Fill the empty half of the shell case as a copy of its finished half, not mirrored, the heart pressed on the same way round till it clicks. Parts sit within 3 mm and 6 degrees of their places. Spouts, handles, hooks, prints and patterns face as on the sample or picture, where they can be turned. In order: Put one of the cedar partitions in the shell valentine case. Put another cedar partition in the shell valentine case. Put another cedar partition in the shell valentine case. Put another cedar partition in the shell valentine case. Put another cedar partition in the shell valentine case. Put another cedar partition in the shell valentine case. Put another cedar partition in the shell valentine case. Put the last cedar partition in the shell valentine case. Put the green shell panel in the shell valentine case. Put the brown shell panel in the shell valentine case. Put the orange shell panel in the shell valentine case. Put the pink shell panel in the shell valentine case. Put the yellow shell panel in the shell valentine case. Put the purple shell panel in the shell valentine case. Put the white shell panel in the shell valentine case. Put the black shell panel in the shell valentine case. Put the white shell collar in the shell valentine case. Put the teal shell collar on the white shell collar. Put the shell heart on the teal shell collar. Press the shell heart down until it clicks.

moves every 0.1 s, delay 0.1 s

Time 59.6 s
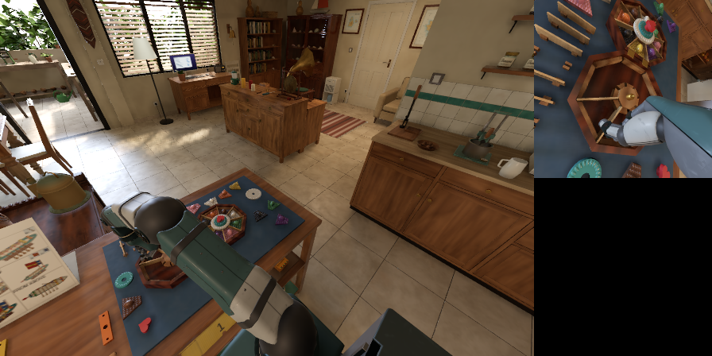C538 R376675352459587472587547518000t552546617i521545619m505540564e442575318

R498498504493454508500
R500498505494453508500
R502498505495453508500
R503498506495453508500
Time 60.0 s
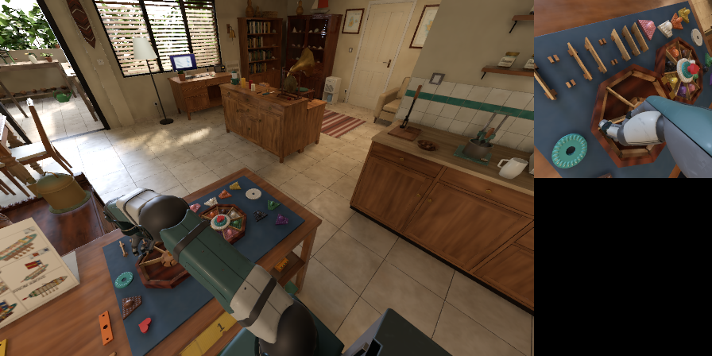C538 R376672352481578441550560563000t551545618i521545619m505540564e443577320

R504498508496453507500
R506498509496453506500
R507498511497453506500
R508499512497453506500
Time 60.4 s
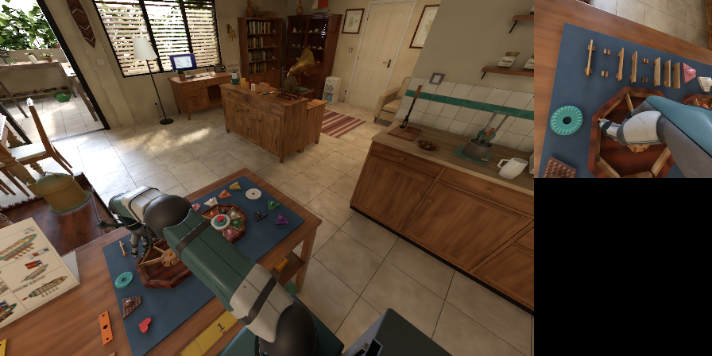C538 R378672355511574434503566575000t551545618i521545619m505540564e443579322

R507499514498453506500
R507500516499453506500
R507500518499453505500
R507500520499452504500
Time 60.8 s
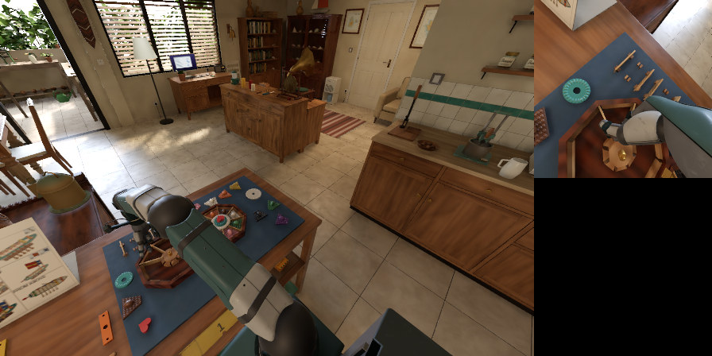C538 R382671360545575451452566557000t551545618i521545619m505540564e443581324

R505501522500452504500
R504501523501452504500
R503500524501452504500
R501500525502452503500
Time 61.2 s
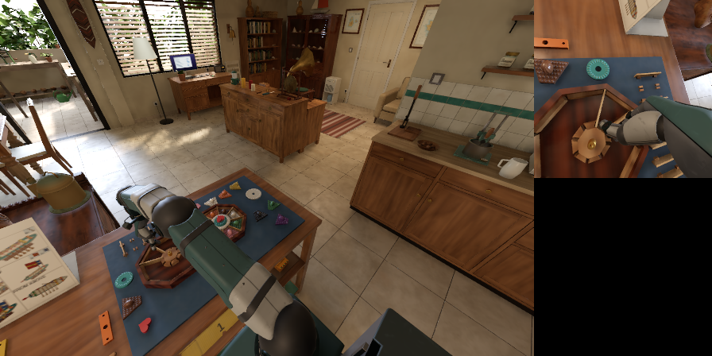C538 R386672372562579493422562506000t551545618i521545619m505540564e444584326

R498501526502452503500
R497501526503452502500
R495500526503452502500
R493500526504452502500
